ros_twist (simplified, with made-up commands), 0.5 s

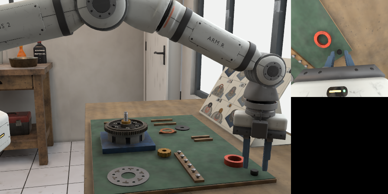R 794 47 860, -1 0 -100, 94 -34 -1, 31. Base. Camera 522 -593 1155, 2 98 -21, 100 -2 0

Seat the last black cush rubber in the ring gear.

twist: {linear: {x: -0.001, y: 0.000, z: -0.012}, angular: {x: 0.00, y: 0.00, z: 0.00}}
gripper: {position: 0.000}
cmd_vel: {linear: {x: 0.000, y: 0.000}, angular: {z: 0.000}}
